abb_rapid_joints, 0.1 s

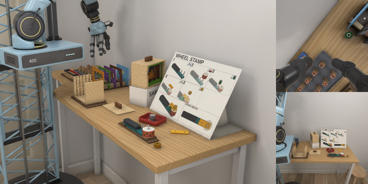R joints -68 32 47 127 109 -38 54, -56 561 189, 14 29 -95, 44 -88 -20, 35, tips 0 -30 176, 30 124 157, 0 28 178, -30 124 157. Torso joints 611. Base. Camera 1678 -856 609, -68 67 -30, 70 71 0
MoveAbsJ [-68.4,31.9,47.1,126.8,109.3,-37.9,54.2], vmax, fine, tool0;
g_MoveTo 34.7;
Set_thumb [0.0,-29.9,175.7];
Set_index [30.3,124.5,157.0];
Set_middle [0.0,28.1,178.1];
Set_ring [-30.3,124.4,157.0];
Set_torso [611.0];
Set_base [0.0,0.0,0.0];

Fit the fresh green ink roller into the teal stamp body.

MoveAbsJ [-75.9,38.3,43.4,120.9,114.0,-49.3,60.8], vmax, fine, tool0;
g_MoveTo 34.6;
Set_thumb [0.0,-29.8,175.7];
Set_middle [0.0,28.1,178.0];
Set_ring [-30.3,123.8,157.7];
